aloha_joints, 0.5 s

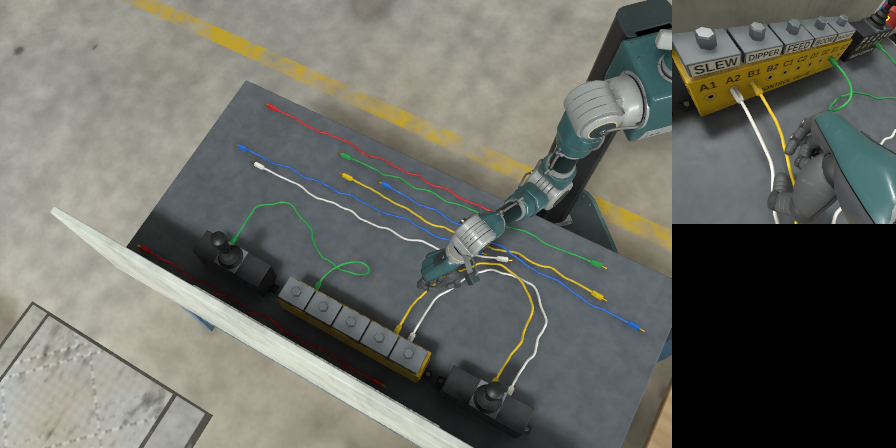R joints 0 3 63 119 -6 -92 42, 252 -536 93, 29 11 -95, -19 -97 -17, 12, tips 17 28 106, 17 67 108, 6 43 74, -10 40 66, -21 39 60. Torso joints 782. Base. Camera 704 -775 1760, -39 1 -92, 23 97 -9
[0.002, 0.046, 1.101, 2.077, -0.103, -1.600, 0.741, 0.13, 0.017, 0.028, 0.106, 0.017, 0.067, 0.108, 0.006, 0.043, 0.074, -0.010, 0.040, 0.066, -0.021, 0.039, 0.060, 0.782, 0.000, 0.000, 0.000]

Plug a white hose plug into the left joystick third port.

[-0.302, -0.033, 1.039, 2.263, 0.208, -1.479, 0.593, 0.13, 0.016, 0.028, 0.106, 0.017, 0.067, 0.108, 0.006, 0.043, 0.074, -0.010, 0.040, 0.066, -0.021, 0.039, 0.060, 0.781, 0.000, 0.000, 0.000]
